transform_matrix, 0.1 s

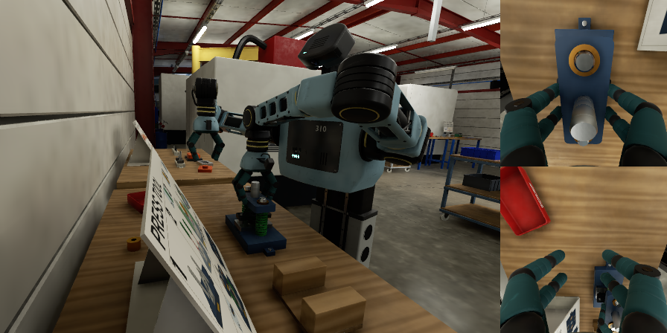R 320 -282 1077, 0 0 -100, -95 31 0, 49, tips 19 -32 131, 19 32 131, -19 32 131, -19 -32 131. L 296 -45 993, 0 0 -100, 95 -31 0, 53, tips 19 35 130, 19 -34 131, -19 -35 131, -19 35 131. Base. Camera 758 480 1220, -63 -75 -19, -77 63 5
right matrix: -0.309 -0.951 0.003 0.320 -0.951 0.309 0.000 -0.282 -0.001 -0.003 -1.000 1.077; gripper: 0.049; thumb: 0.019 -0.032 0.131; index: 0.019 0.032 0.131; middle: -0.019 0.032 0.131; ring: -0.019 -0.032 0.131
left matrix: 0.310 0.951 -0.002 0.296 0.951 -0.310 0.002 -0.045 0.002 -0.002 -1.000 0.993; gripper: 0.053; thumb: 0.019 0.035 0.130; index: 0.019 -0.034 0.131; middle: -0.019 -0.035 0.131; ring: -0.019 0.035 0.131
base: 0.000 0.000 0.000

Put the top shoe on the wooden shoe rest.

right matrix: -0.309 -0.951 0.004 0.320 -0.951 0.309 0.000 -0.282 -0.001 -0.003 -1.000 1.077; thumb: 0.019 -0.033 0.131; index: 0.019 0.032 0.130; middle: -0.019 0.032 0.130; ring: -0.019 -0.032 0.130
left matrix: 0.309 0.951 -0.001 0.297 0.951 -0.309 0.001 -0.045 0.001 -0.001 -1.000 1.020; gripper: 0.038; thumb: 0.019 0.005 0.121; index: 0.019 0.010 0.112; middle: -0.019 0.010 0.112; ring: -0.019 -0.010 0.112
